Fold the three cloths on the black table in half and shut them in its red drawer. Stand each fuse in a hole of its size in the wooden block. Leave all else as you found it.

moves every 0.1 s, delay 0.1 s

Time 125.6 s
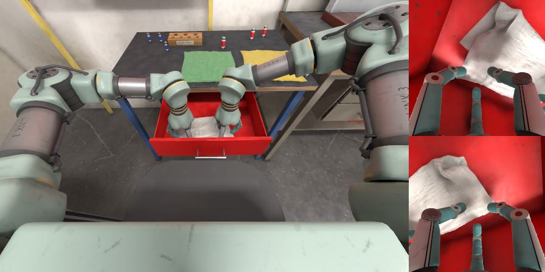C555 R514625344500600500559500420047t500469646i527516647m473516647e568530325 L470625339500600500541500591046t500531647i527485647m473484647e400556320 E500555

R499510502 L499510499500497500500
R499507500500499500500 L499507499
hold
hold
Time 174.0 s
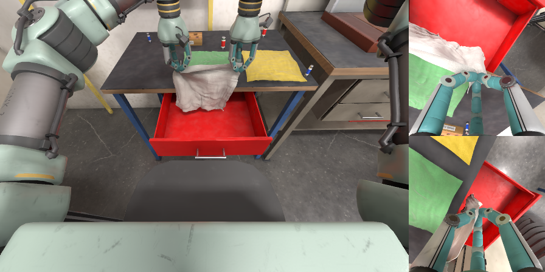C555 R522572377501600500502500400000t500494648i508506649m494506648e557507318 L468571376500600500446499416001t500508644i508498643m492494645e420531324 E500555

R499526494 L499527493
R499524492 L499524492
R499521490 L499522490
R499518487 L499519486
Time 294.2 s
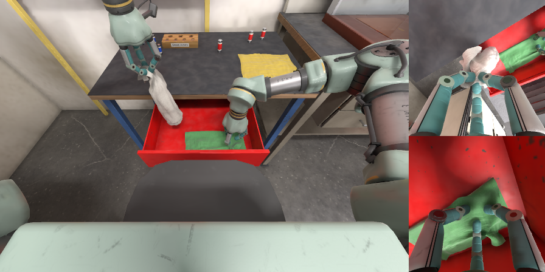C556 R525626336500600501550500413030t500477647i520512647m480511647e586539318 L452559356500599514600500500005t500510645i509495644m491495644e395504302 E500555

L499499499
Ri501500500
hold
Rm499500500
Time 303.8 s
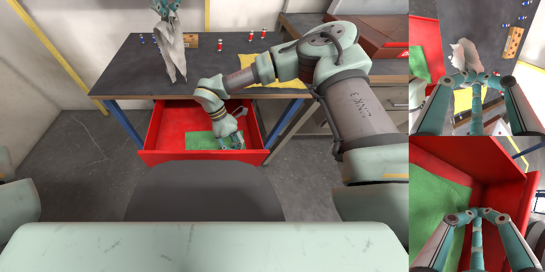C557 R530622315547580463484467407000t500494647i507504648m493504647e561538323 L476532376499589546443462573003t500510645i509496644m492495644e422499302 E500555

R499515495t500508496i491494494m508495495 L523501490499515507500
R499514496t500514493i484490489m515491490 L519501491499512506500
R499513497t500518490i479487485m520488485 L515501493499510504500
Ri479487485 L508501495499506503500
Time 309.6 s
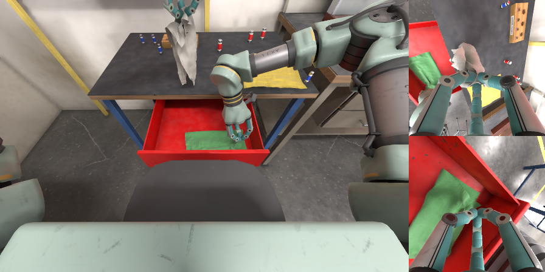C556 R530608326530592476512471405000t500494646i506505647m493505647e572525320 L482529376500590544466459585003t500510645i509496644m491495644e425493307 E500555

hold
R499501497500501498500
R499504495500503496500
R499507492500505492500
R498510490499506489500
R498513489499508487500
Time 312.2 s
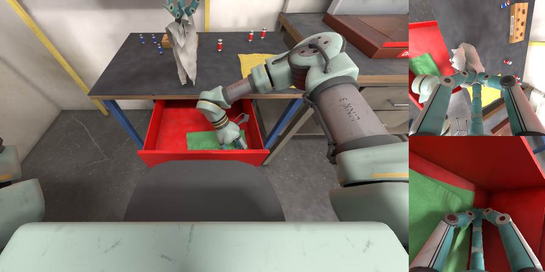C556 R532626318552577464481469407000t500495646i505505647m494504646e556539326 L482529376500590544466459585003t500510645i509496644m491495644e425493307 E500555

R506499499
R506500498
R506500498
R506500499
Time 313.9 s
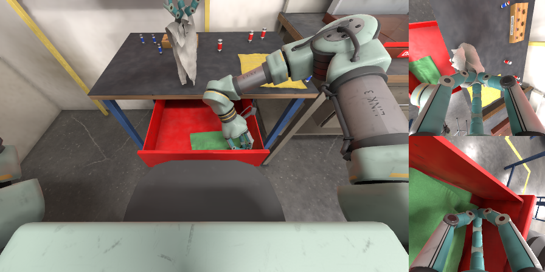C556 R535617319548582468490469405000t500495646i505505647m494504646e563532324 L482529376500590544466459585003t500510645i509496644m491495644e425493307 E500555

R490477512502489517500
R489480512501490515500t500514492i483489488m516490489
R491484511501492512500t500506497i492494495m508495496
R492488509501494510500t500503498i495497497m504498498
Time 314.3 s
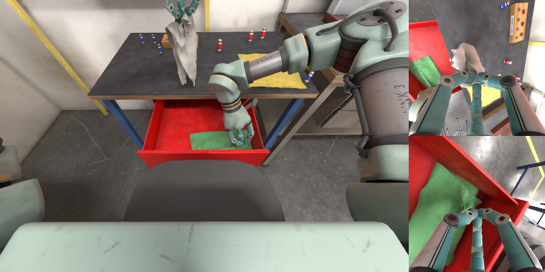C556 R532610323535590474506470405000t500495646i505505647m494504647e570526322 L482529376500590544466459585003t500510645i509496644m491495644e425493307 E500555

Ri495497497
R496496503i495497497
R498498500500499501500t500504498
hold
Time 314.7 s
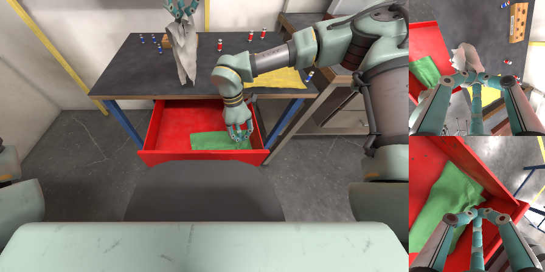C556 R530608326530592476512472405000t500494647i506505647m493505647e572524320 L482529376500590544466459585003t500510645i509496644m491495644e425493307 E500555

hold
hold
R498494500501501503500t500501499i497498498m502499498 L499499497500498499500
R496486502502503506500t500490500i507504500m493504500 L499497495500496498500
R494475505504505511500t500479500i517510500m483510500 L499495492499493496500
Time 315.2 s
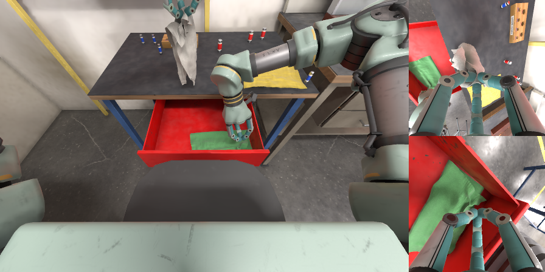C556 R530608326529593476513472405000t500494647i506505647m493505647e573524320 L482529376500590544465459584003t500510645i509496644m491495644e425493307 E500555

R492467506505507514500t500477500i520511500m481511500 L499493490498490495500
R491462508506508518500 L498493489497487494500
R490460509507509521500i508504500 L499493488497485494500
R491463509508510522500m497501500 L499493487497485494500
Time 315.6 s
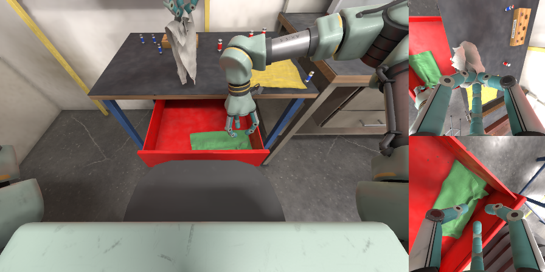C556 R528600328518596479510477403036t500473647i521514647m478513647e581521316 L482528374500591542457462582003t500510645i509496644m491495644e425492306 E500555

R491468508508510523500 L499493487497486494500
R492472507508510523500 L498494487497486494500
R492476507508510523500t500501500i500499499m500499500 L498495488497487494500
R493478506508510523500 L498496488497487495500
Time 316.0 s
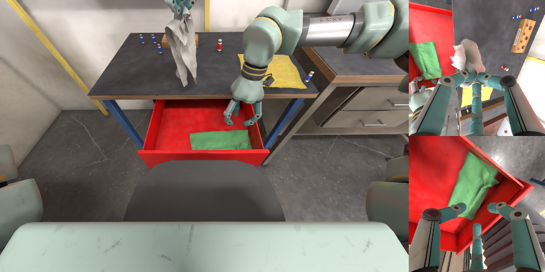C556 R524588331488599488504488401046t500469647i526516647m473516647e594522310 L482525370500592539441469574003t500510645i509496644m492495644e425491305 E500555

R493480506508510523500 L499496488497487495500
R493482505508510523500 L500496488497487495500
R493484505508510523500 L500496488497487495500
R493486505508510523500 L499496488497488495500
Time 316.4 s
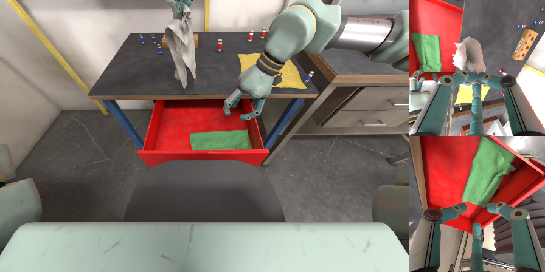C556 R521581334463593499494497400044t500470647i526515646m473515647e605527304 L482524367500593536429475565003t500510645i509496644m492495644e425490304 E500555

R493488505508510523500 L499497488497488495500
R493490505508510523500 L499497489497488495500
R493492505508510523500 L499498489497488496500
R493495504507510523500 L499498490497488496500
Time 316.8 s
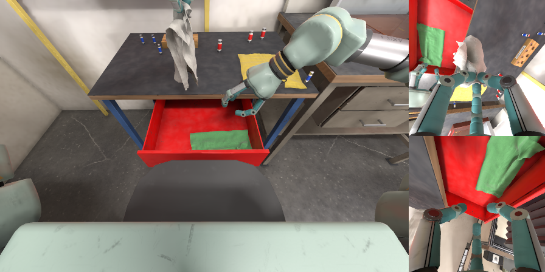C556 R519577337442580512483503401044t500470647i526515646m473515647e614536298 L482523363500594533419481556003t500510645i509496644m492495644e425489304 E500555

R492496504507510523500 L500498490498489497500
R492497504508510523500 L499499490498490497500
R491497504508510523500 L499499490498490497500
R491498503508510523500 L499499491498491497500
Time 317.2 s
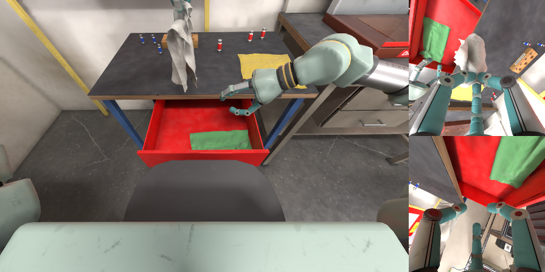C556 R516575339426562526471505404044t500470647i526515646m473515647e621545291 L483522361500595530412485546003t500510645i509496644m492495644e425488303 E500555

R490499502508510523500 L499499491499491497500
R489500502508510523500 L500499491499491497500
R489500502508510523500 L500499491498490497500
R490500502507509522500 L500499492498491497500
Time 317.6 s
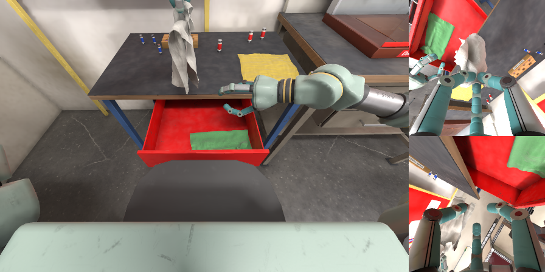C556 R514574342417539539459505409044t500470647i526515646m473515647e624556286 L483522358500596529408489537003t500510645i509496644m492495644e425488303 E500555

R491500501507508520500 L500500493498492497500
R492501500506507517500 L499500494499493498500
R493501500505506513500 L499500495499495498500
hold
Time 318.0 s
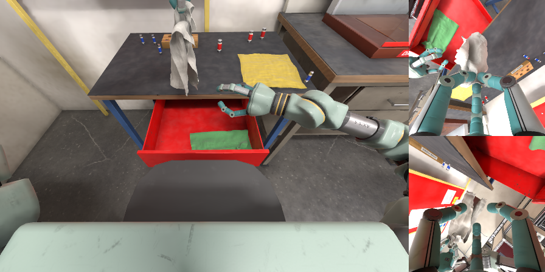C556 R511573343415516549450501413044t500470647i526515646m473515647e623573283 L483521357500596527404492528003t500510645i509496644m492495644e425488303 E500555

L499500497500498499500
hold
hold
L498501498500500500500
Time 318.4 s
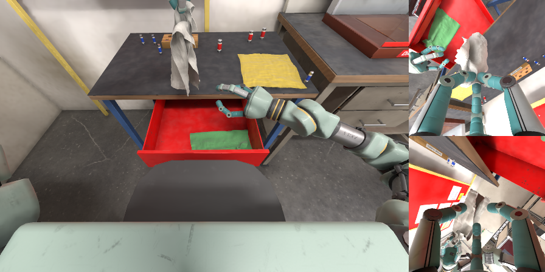C556 R511573344416509553447500415044t500470647i526515646m473515647e621580281 L483521356500596526403493525003t500510645i509496644m492495644e425488303 E500555

R498500498500500500500
hold
hold
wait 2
R494500500500501500500t500504500i496498500m504498500
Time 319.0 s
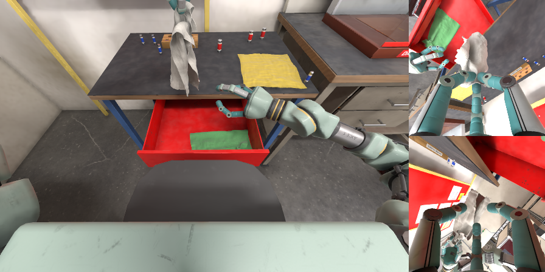C556 R511573344416509553447500415044t500470647i526515646m473515647e621581281 L483521356500596526403493525003t500510645i509496644m492495644e425488303 E500555

R489501502501503501500t500504499i496497499m505497498
R482502504501505501500t500503500i498499500m503499500e479529507
R476502507501507501500t500504499i496498499m505498499e470540510 L499500499
R473502510501508502500t500509497i490494496m511494496e460547511
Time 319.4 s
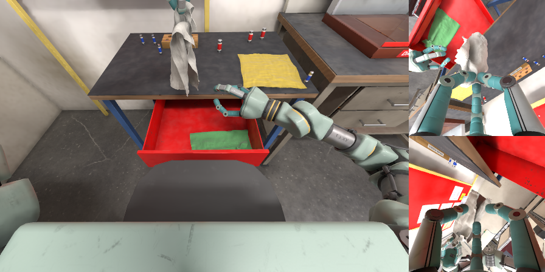C556 R508574345417508556444500417037t500474646i523513646m477513646e618585282 L483521356500596526403493525003t500510645i509496644m492495644e424488303 E500555

R471502513501509502500t500502500i498499500m502499500e454548512
R470502516501508502500t500497501i502501501m497502501e452543511
R470502517501506501500i505503503e454535511
R472501517e461525511
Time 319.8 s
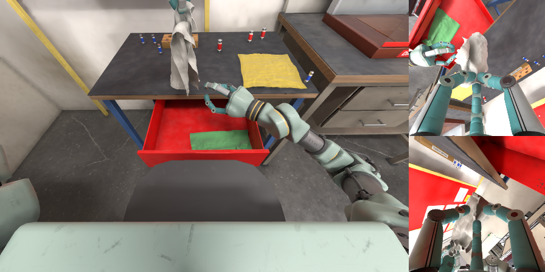C556 R499574350422505563437500422031t500476646i520512645m480512646e603600287 L483521356500596526403493525003t500510645i509496644m492495644e425488303 E500555

R476501517
R480501514
R485500511
R490500506
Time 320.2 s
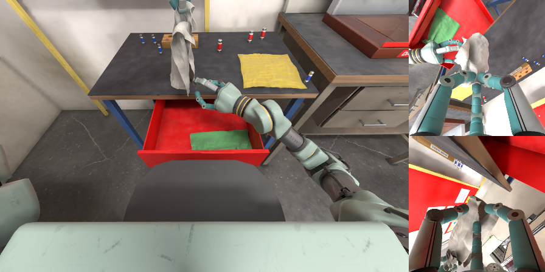C556 R492575356423505564436500423035t500474646i522513647m478513646e591606291 L483521356500596526403493525003t500510645i509496644m492495644e425488303 E500555

hold
hold
hold
hold
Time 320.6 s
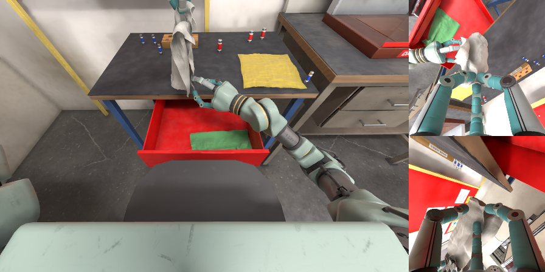C556 R491575357423505564436500423035t500474646i522513647m478513646e589607293 L483521356500596526403493525003t500510645i509496644m492495644e425488303 E500555

hold
R503499497t500497501i503502500m497501501
R508499495e509502491
R514499492t500497500e512505485
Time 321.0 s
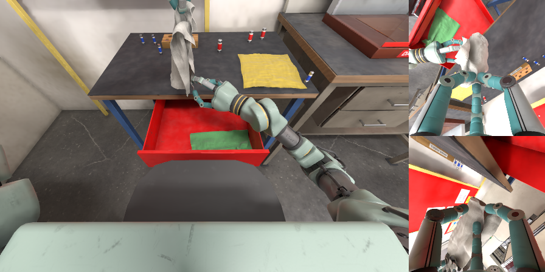C556 R491575357424505564436500423038t500473647i523513647m477514647e589607293 L483521356500596526403493525003t500510645i509496644m492495644e425488303 E500555

R517499488m499501500
R517499484
R515498481
R510498479e512505484
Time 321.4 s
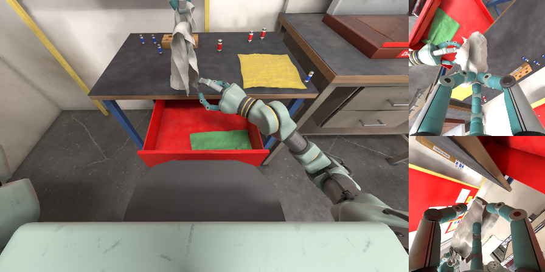C556 R499577351424505564436500424042t500471647i525515647m475514647e594611285 L485524353500596526403493525003t500510645i509496644m492495644e427490300 E500555

R503499478e503510485
R497499482
R492499488
R489500496
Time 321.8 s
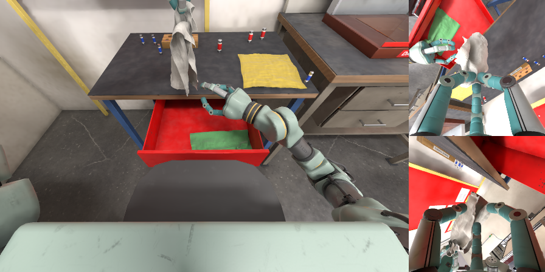C556 R499574348424505564436500423042t500471647i525515647m475515647e594611284 L483521356500596526403493525003t500510645i509496644m492495644e425488303 E500555

R488500501
R491501503
R494500502
hold
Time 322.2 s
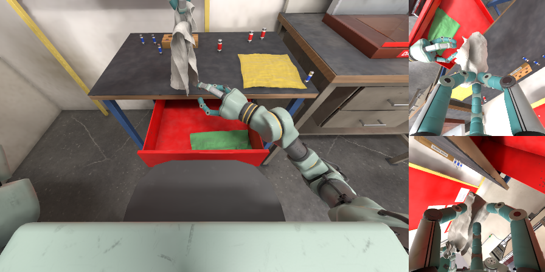C556 R498577345424505564436500423042t500471647i525515647m475515647e592615282 L485524353500596526403493525003t500510645i509496644m492495644e427490300 E500555

hold
hold
hold
hold
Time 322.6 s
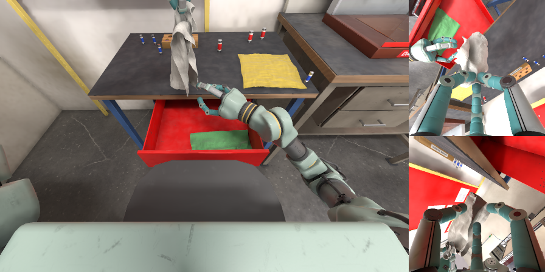C556 R497577346424505564436500423042t500471647i525515647m475515647e592615283 L485524353500596526403493525003t500510645i509496644m492495644e427490300 E500555

R497499498
hold
hold
hold
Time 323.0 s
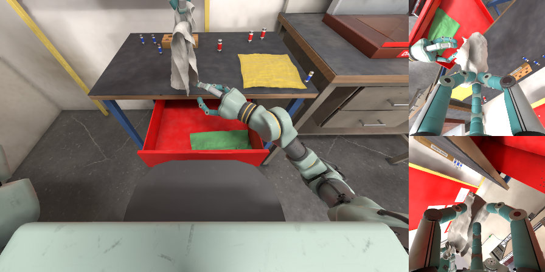C556 R497577346424505564436500423042t500471647i525515647m475515647e591615283 L485524353500596526403493525003t500510645i509496644m492495644e427490300 E500555

hold
R493500502
R487500506
R483501510
R483501512
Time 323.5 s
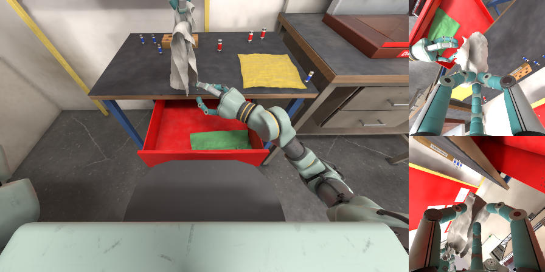C556 R496577346424505564436500423042t500471647i525515647m475515647e590615284 L485524353500596526403493525003t500510645i509496644m492495644e427490300 E500555

R486501515
R489500516
R493500512
hold
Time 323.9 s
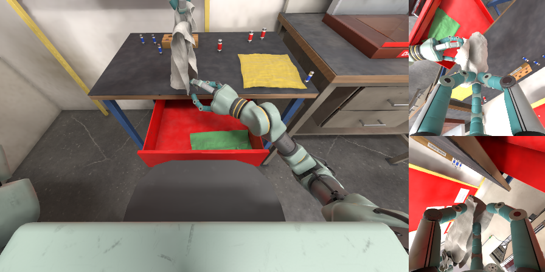C556 R492577351424505564436500423042t500471647i525515647m475515647e585615287 L485524353500596526403493525003t500510645i509496644m492495644e427490300 E500555

hold
hold
hold
hold
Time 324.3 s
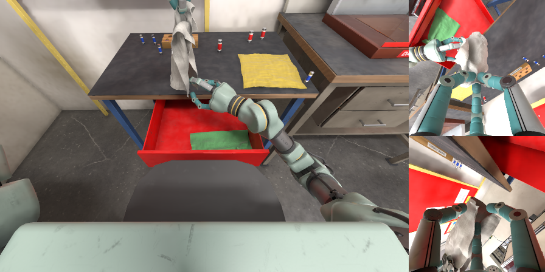C556 R491577353423505564436500423042t500471647i525515647m475515647e584615288 L485524353500596526403493525003t500510645i509496644m492495644e427490300 E500555

hold
Rt500502500i497498500m502498500
Rt500505500i495497500m505497500
hold
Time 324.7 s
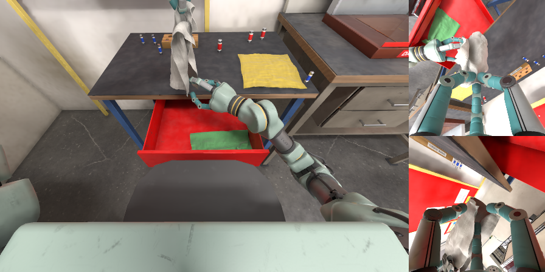C556 R491577353424505564436500423041t500471647i525514647m475514647e584615288 L485524353500596526403493525003t500510645i509496644m492495644e427490300 E500555

Rt500505500i495497500m505497500
Rt500505500i495497500m505497500
Rt500505500i495497500m505497500
Rt500505500i495497500m505497500
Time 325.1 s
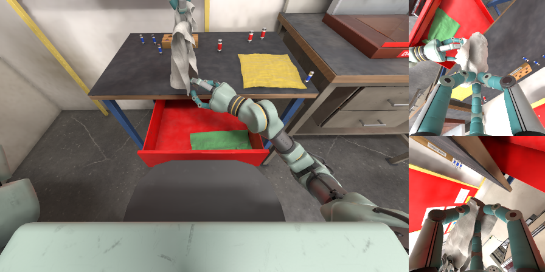C556 R491577353424505564436500423028t500477647i519511647m481511647e584615288 L485524353500596526403493525003t500510645i509496644m492495644e427490300 E500555

Rt500505500i495497500m505497500
Rt500505500i495497500m505497500
Rt500505500i495497500m505497500
Rt500505500i495497499m505497499
